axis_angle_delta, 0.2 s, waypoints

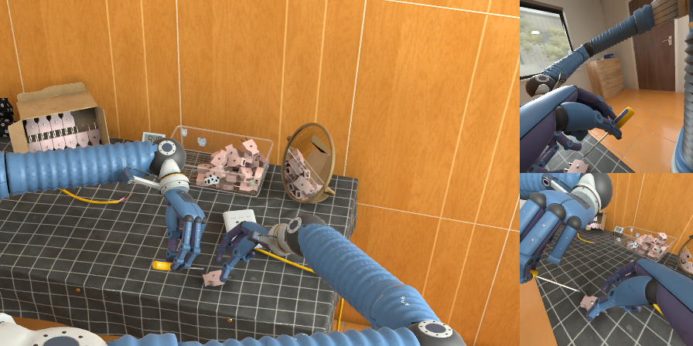R 680 -299 652, -30 57 -77, 89 46 0, 24, tips 16 13 145, 15 70 142, 6 34 81, -9 31 71. L 601 -214 718, -68 0 -73, 42 82 -39, 11, tips 15 -28 144, 23 -55 143, 7 -52 143, -9 -36 58. Camera -521 -616 1936, 76 15 -64, 22 -97 3

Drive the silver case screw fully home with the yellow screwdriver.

right position: -0.1 0.2 -0.4; rotation: -0.59 -0.80 -0.07 0.2; gripper: 2.4; thumb: -0.1 0.0 0.0; index: 0.0 0.0 0.0; middle: 0.1 0.0 -0.1; ring: 0.0 0.0 0.0
left position: 0.3 -0.6 0.8; rotation: 0.17 0.72 0.67 9.7; gripper: 0.0; thumb: 0.4 -2.8 -0.3; index: -0.3 1.8 -0.8; middle: -0.1 0.8 -0.5; ring: 0.0 0.1 0.0
